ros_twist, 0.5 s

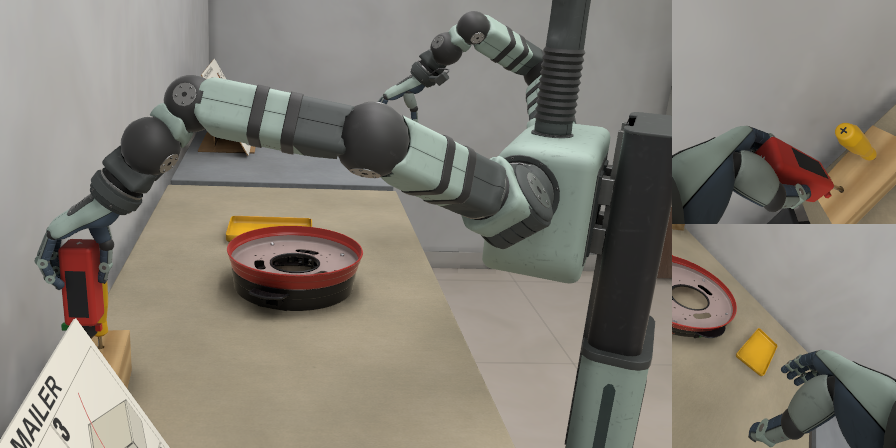R 431 -284 278, 0 0 -100, 97 26 0, 70, tips 12 -2 104, 17 81 106, 3 81 105, -11 81 102. L 542 600 219, 0 -1 -100, -85 -53 0, 37, tips 13 -12 104, 18 -61 105, 4 -64 105, -11 -60 102. Base. Camera -103 1272 611, 37 -87 -33, -91 -41 5

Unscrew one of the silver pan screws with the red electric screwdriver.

right_twist: {linear: {x: 0.000, y: -0.002, z: 0.000}, angular: {x: 0.00, y: 0.00, z: 0.00}}
right_gripper: {position: 0.070}
right_thumb: {thumb_x: 0.000, thumb_y: 0.000, thumb_z: 0.000}
right_index: {index_x: 0.000, index_y: 0.000, index_z: 0.000}
right_middle: {middle_x: 0.000, middle_y: 0.000, middle_z: 0.000}
right_ring: {ring_x: 0.000, ring_y: 0.000, ring_z: 0.000}
left_twist: {linear: {x: -0.047, y: -0.094, z: 0.131}, angular: {x: 0.00, y: 0.00, z: -0.02}}
left_gripper: {position: 0.022}
left_thumb: {thumb_x: 0.002, thumb_y: -0.014, thumb_z: -0.006}
left_index: {index_x: -0.001, index_y: 0.009, index_z: -0.002}
left_middle: {middle_x: 0.001, middle_y: 0.005, middle_z: -0.002}
left_ring: {ring_x: 0.000, ring_y: 0.000, ring_z: 0.000}
cmd_vel: {linear: {x: 0.000, y: 0.000}, angular: {z: 0.000}}
